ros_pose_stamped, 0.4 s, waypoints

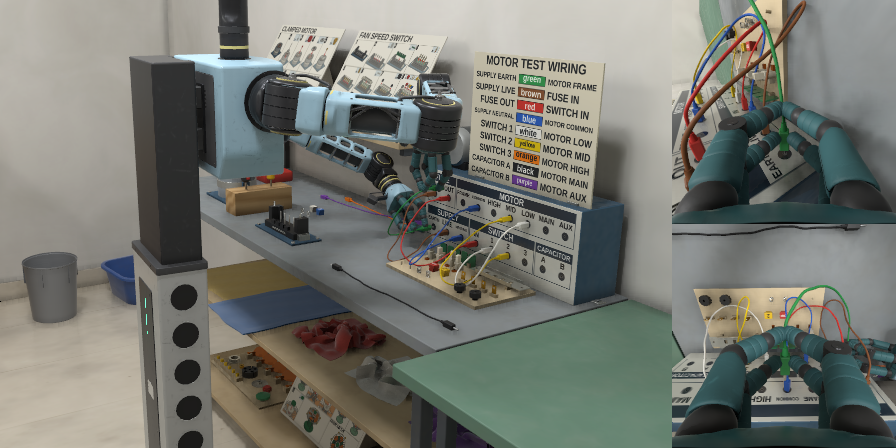R 473 -122 1019, 0 0 -100, -7 100 0, 0, tips 18 -4 130, 19 6 130, -19 12 131, -19 -9 131. L 565 67 861, 6 -83 -56, -1 56 -83, 0, tips 18 3 132, 19 -6 132, -19 -10 130, -19 11 130. Base. Camera -537 -1624 1437, 44 86 -27, 89 -45 1
right_pose: {position: {x: 0.4732, y: -0.1217, z: 1.0190}, orientation: {x: -0.035, y: 0.999, z: 0.002, w: 0.002}}
right_gripper: {position: 0.0000}
right_thumb: {thumb_x: 0.0183, thumb_y: -0.0039, thumb_z: 0.1297}
right_index: {index_x: 0.0186, index_y: 0.0057, index_z: 0.1303}
right_middle: {middle_x: -0.0186, middle_y: 0.0119, middle_z: 0.1313}
right_ring: {ring_x: -0.0186, ring_y: -0.0094, ring_z: 0.1310}
left_pose: {position: {x: 0.5650, y: 0.0673, z: 0.8605}, orientation: {x: -0.018, y: 0.882, z: -0.471, w: 0.023}}
left_gripper: {position: 0.0000}
left_thumb: {thumb_x: 0.0184, thumb_y: 0.0030, thumb_z: 0.1317}
left_index: {index_x: 0.0186, index_y: -0.0063, index_z: 0.1319}
left_middle: {middle_x: -0.0186, middle_y: -0.0103, middle_z: 0.1300}
left_ring: {ring_x: -0.0186, ring_y: 0.0110, ring_z: 0.1298}
base: {forward: 0.0000, left: 0.0000, turn_left: 0.000}

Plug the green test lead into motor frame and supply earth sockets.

right_pose: {position: {x: 0.4735, y: -0.1218, z: 1.0189}, orientation: {x: -0.035, y: 0.999, z: 0.002, w: 0.002}}
right_thumb: {thumb_x: 0.0183, thumb_y: 0.0193, thumb_z: 0.1143}
right_index: {index_x: 0.0186, index_y: -0.0290, index_z: 0.1030}
right_middle: {middle_x: -0.0186, middle_y: -0.0275, middle_z: 0.1035}
right_ring: {ring_x: -0.0186, ring_y: 0.0284, ring_z: 0.1031}
left_pose: {position: {x: 0.5749, y: 0.0666, z: 0.8596}, orientation: {x: -0.019, y: 0.882, z: -0.471, w: 0.024}}
left_gripper: {position: 0.0005}
left_thumb: {thumb_x: 0.0184, thumb_y: -0.0250, thumb_z: 0.1123}
left_index: {index_x: 0.0186, index_y: 0.0327, index_z: 0.1001}
left_middle: {middle_x: -0.0186, middle_y: 0.0247, middle_z: 0.1047}
left_ring: {ring_x: -0.0186, ring_y: -0.0233, ring_z: 0.1053}
base: {forward: 0.0001, left: -0.0002, turn_left: 0.000}
